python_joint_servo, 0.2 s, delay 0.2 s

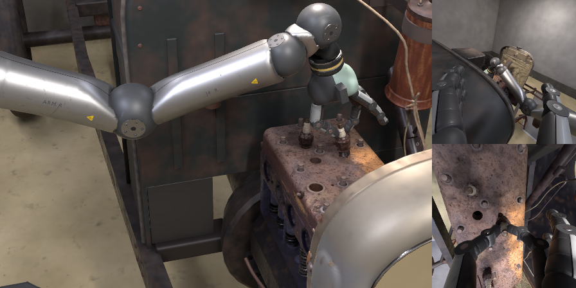R joints 61 1 13 57 -24 -102 11, 785 -271 124, 29 7 -95, 96 3 29, 8, tips 0 -14 144, 23 77 145, 0 12 146, -23 78 145. L joints 74 49 -22 138 -61 -6 -141, 465 34 484, 54 -84 -11, -82 -55 16, 126, tips 0 76 145, 23 -74 147, 0 -74 147, -23 -74 147. Torso joints 647. Camera 291 -1276 782, 20 82 -53, 97 -25 -1
right.servo_j([1.064, 0.017, 0.235, 0.999, -0.411, -1.782, 0.193])
right.gripper.move(0.008)
right.move_thumb(0.000, -0.014, 0.144)
right.move_index(0.023, 0.077, 0.145)
right.move_middle(0.000, 0.012, 0.146)
right.move_ring(-0.023, 0.078, 0.145)
left.servo_j([1.300, 0.861, -0.390, 2.401, -1.067, -0.109, -2.455])
left.gripper.move(0.126)
left.move_thumb(0.000, 0.076, 0.145)
left.move_index(0.023, -0.074, 0.147)
left.move_middle(0.000, -0.074, 0.147)
left.move_ring(-0.023, -0.074, 0.147)
torso.move(0.647)

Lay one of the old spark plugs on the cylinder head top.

right.servo_j([1.054, 0.018, 0.233, 1.001, -0.412, -1.773, 0.192])
right.gripper.move(0.000)
right.move_thumb(0.000, -0.007, 0.141)
right.move_index(0.023, 0.078, 0.145)
right.move_middle(0.000, 0.000, 0.141)
